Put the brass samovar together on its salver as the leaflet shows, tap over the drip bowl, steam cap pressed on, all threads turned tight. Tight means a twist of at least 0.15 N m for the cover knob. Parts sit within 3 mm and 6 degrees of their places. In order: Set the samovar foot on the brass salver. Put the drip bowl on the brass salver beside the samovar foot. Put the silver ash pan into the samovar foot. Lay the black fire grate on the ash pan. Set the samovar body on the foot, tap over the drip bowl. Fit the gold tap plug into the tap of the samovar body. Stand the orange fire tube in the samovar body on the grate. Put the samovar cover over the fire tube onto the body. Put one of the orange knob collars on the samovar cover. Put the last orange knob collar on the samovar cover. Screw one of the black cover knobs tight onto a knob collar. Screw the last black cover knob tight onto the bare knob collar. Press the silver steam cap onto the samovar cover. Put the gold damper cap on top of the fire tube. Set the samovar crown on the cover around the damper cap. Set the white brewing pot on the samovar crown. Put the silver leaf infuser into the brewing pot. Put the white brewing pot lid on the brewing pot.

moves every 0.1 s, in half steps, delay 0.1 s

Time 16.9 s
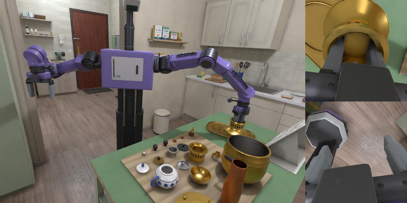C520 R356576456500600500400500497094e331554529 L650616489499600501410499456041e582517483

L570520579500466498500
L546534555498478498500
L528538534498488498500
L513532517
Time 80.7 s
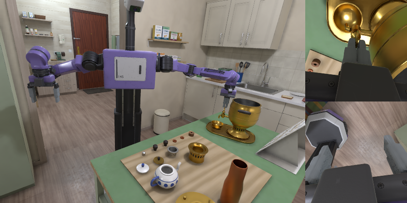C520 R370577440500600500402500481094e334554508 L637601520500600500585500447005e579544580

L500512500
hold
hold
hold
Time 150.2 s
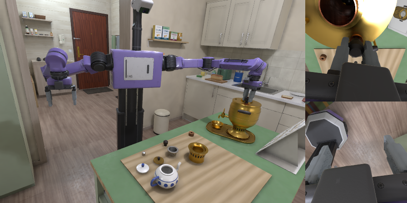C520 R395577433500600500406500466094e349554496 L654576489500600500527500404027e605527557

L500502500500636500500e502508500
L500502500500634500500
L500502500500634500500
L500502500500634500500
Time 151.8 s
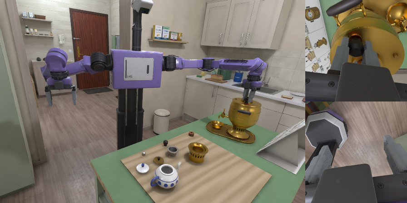C520 R395577433500600500406500466094e349554496 L654576489500600500476500597027e605529557

L500504500500634500500
L500504500500634500500
L500504500500634500500
L502504500500634500500
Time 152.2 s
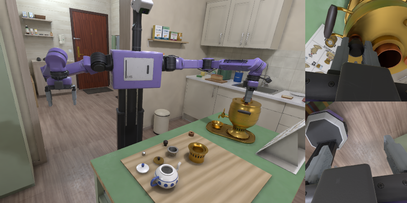C520 R395577433500600500406500466094e348554496 L654576489500600500552500585027e605529557

L502504500500634500500
L502504500500626500500
L500504500500590500500
L500504500500548500500
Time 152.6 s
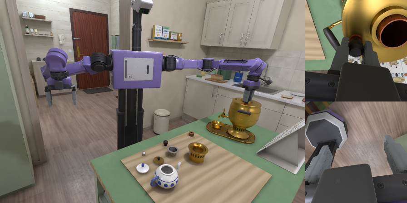C520 R395577433500600500406500466094e348554496 L654576489500600500596500529027e605529557

hold
hold
hold
L500504500500500500511
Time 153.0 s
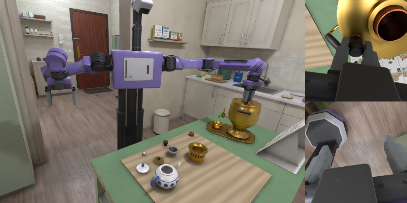C520 R395577433500600500406500466094e348554496 L654576489500600500598500522027e605529557

hold
hold
hold
L500498500500492500500
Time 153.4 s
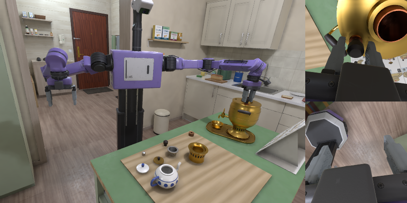C520 R395577433500600500406500466094e348554496 L654576489500600500598500522038e605529557

L500498500500456500500
L500500500500412500500
L500500500500380500500
L500500500500368500500
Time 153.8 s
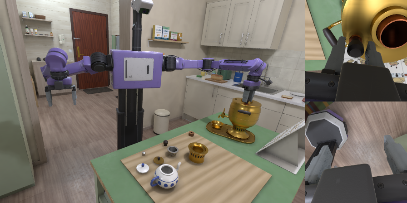C520 R395577433500600500406500466094e348554496 L654576489500600500581500558038e605529557

L500500500500366500500
L498500500500366500500
L498500500500366500500
L500498498500366500500
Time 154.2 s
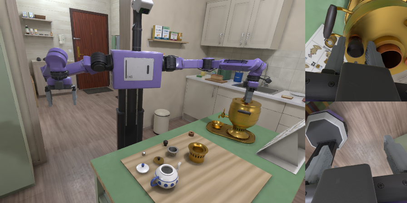C520 R395577433500600500406500466094e348554496 L654576489500600500515500599038e605528557

L500500500500366500500
L500500500500366500500
L500500500500366500500
L500500500500366500500
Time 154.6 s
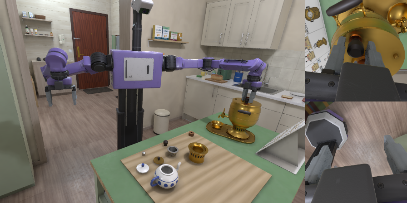C520 R395577433500600500406500466094e348554496 L654576489500600500440500580038e605527557

L500498500500366500500e502504500
L500500500500366500500
L500500500500366500500
L502500500500366500500
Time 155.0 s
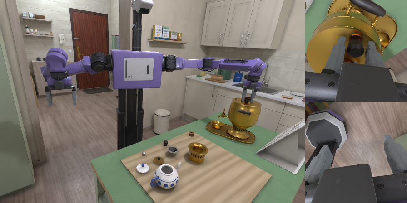C520 R395577433500600500406500466094e348554496 L654576489500600500401500513038e605528557

L500500500500366502500
L500500500500366502500
L500500500500366500500
L500500500500366500500
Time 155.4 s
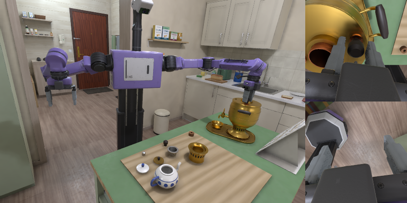C520 R395577433500600500406500466094e348554496 L654576489500600500421500438038e605527557

L500500500500366500500
L500498500500366500500
L500500500500366500500
L500500502500366500500
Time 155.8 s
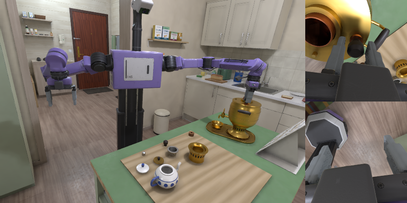C520 R395577433500600500406500466094e348554496 L654576489500600500489500401038e605526557

L500500502500366500500e500504504
L500500502500366500500
L500500500500366500500
L500500500500372500500
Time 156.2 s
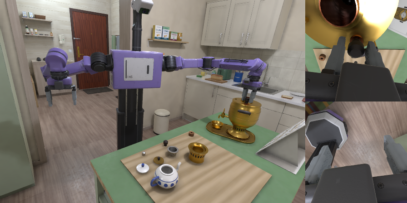C520 R395577433500600500406500466094e348554496 L654576489500600500563500423038e605526557

L500500500500410500500
L500498500500452500500
hold
L500498500500498500462
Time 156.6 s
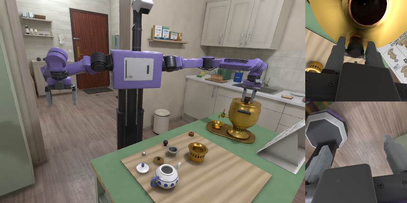C520 R395577433500600500406500466094e348554496 L654576489500600500589500454038e605526557

L500500500
hold
hold
L500500500500508500500
L500500500500544500500
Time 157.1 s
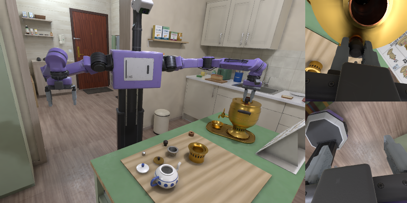C520 R395577433500600500406500466094e348554496 L654576489500600500588500453026e605526557

L500500500500586500500
L500500500500618500500
L500500500500632500500
L500500500500634500500
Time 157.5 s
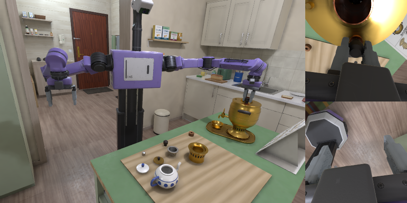C520 R395577433500600500406500466094e348554496 L654576489500600501556500417026e605526557

L498500500500634500500
L498500500500634500500
L498500500500634500500e502510502
L500500500500634500500
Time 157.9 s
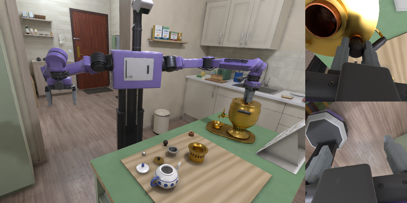C520 R395577433500600500406500466094e348554496 L654576489500600500480500402026e605526557

L500500500500634502500
L500500500500634502500
L500500500500634500500
L500500500500634500500
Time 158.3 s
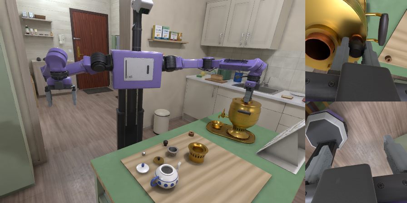C520 R395577433500600500406500466094e348554496 L654576489500600500416500446026e605527557

L500500500500634500500
L500500500500636500500
L500500500500636500500
L500502500500634500500
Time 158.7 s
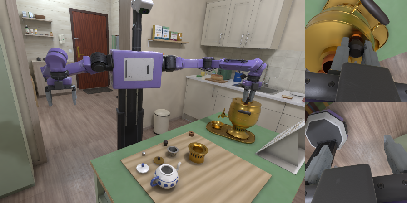C520 R395577433500600500406500466094e348554496 L654576489500600500403500523026e605527557

L500502500500634500500
L500502500500634500500
L500502500500634500500
L500502500500634500500
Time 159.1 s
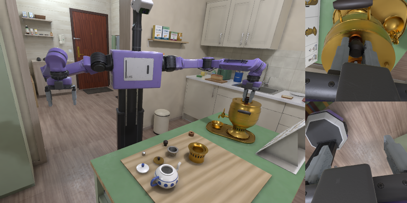C520 R395577433500600500406500466094e348554496 L654576489500600500448500585026e605527557

L502502500500634500500
L502502500500634500500e502508502
L502502500500634500500
L500502500500634500500
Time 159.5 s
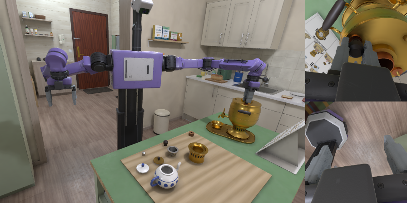C520 R395577433500600500406500466094e348554496 L654576489500600500525500597026e605528557

L500502500500636500500
L500502500500636500500
L500502500500628500500
L500502500500590500500
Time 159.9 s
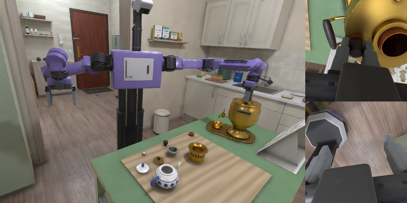C520 R395577433500600500406500466094e348554496 L654576489500600500587500550026e605528557

hold
hold
hold
hold
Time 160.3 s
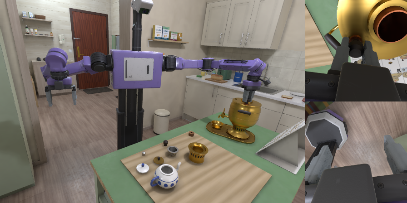C520 R395577433500600500406500466094e348554496 L654576489500600500597500522026e605528557

L500502500502500500512
hold
hold
hold
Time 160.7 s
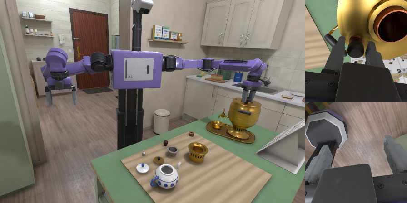C520 R395577433500600500406500466094e348554496 L654577489500600500598500522038e605528557

L500498500500492500500
L500498500500456500500
L500500500500414500500
L500500500500382500500
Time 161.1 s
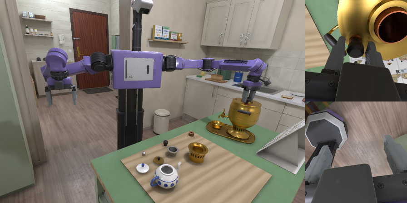C520 R395577433500600500406500466094e348554496 L654577489500600500594500535038e605528557

L500500498500368500500
L500500500500366500500
L498498500500366498500e502502502
L498500500500366498500
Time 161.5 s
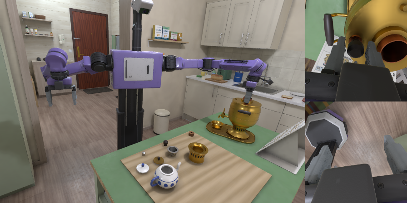C520 R395577433500600500406500466094e348554496 L654577489499600500544500590038e605528557

L500500500500366500500
L500500500500366500500
L500500500500366500500
L500498498500366500500
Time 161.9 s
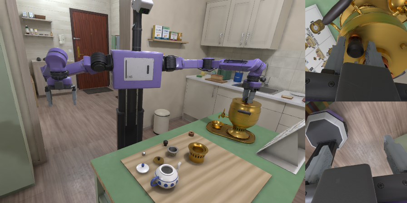C520 R395577433500600500406500466094e348554496 L654577489500600500467500594038e605528557

L500500498500366500500
L500500500500366500500
L500500500500366500500
L500498500500366500500e500502502
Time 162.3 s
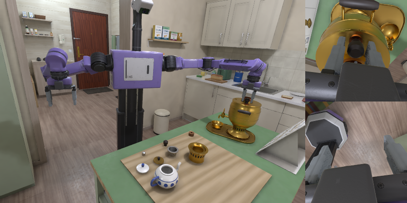C520 R395577433500600500406500466094e348554496 L654577489500600500409500542038e605527557

L500500500500366500500
L500500500500366500500
L502500500500364500500
L500498500500364500500
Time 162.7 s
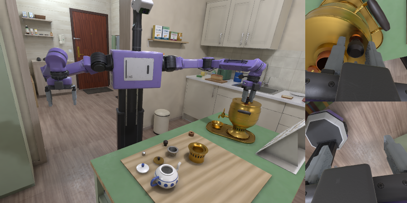C520 R395577433500600500406500466094e348554496 L654577489500600500406500465038e605527557

L500500502500366500500
L500500502500366500500
L500500502500366500500
L500500500500366500500e500504502
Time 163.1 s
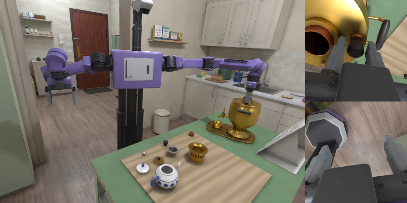C520 R395577433500600500406500466094e348554496 L654577489500600500460501408038e605526557

L500500500498366500500
L500500500500366500500
L500500500500366500500
L500498500500366500500
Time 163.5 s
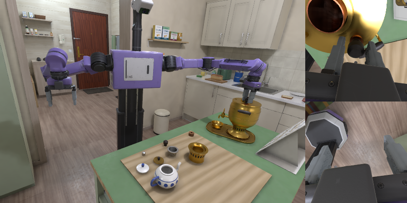C520 R395577433500600500406500466094e348554496 L654577489500600501547501412038e605526557

L500498500498374500500
L500500502500410500500
L500500502500452500500
hold
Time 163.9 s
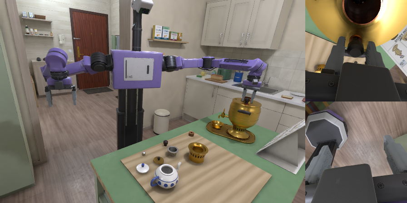C520 R395577433500600500406500466094e348554496 L654577489500600500587500450038e605526557

L500500498500498500462
hold
hold
hold
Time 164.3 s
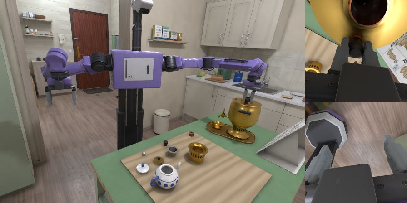C520 R395577433500600500406500466094e348554496 L654577489500600500588500453026e605526557

L498500500500508500500
L498500500500544500500
L500500500500586500500
L500500500500618500500
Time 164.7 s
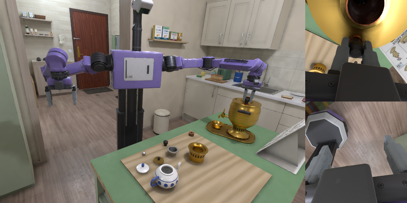C520 R395577433500600500406500466094e348554496 L654577489500600500577500436026e605526557

L500500500500630500500
L500500500500634500500
L500500500500634500500
L500500500500634500500e502508500
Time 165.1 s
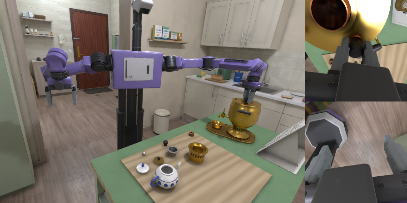C520 R395577433500600500406500466094e348554496 L654577489500600500509500400026e605526557

L500500500500634500500
L500500500500634500500
L500500500500636500500
L500500500500636500500
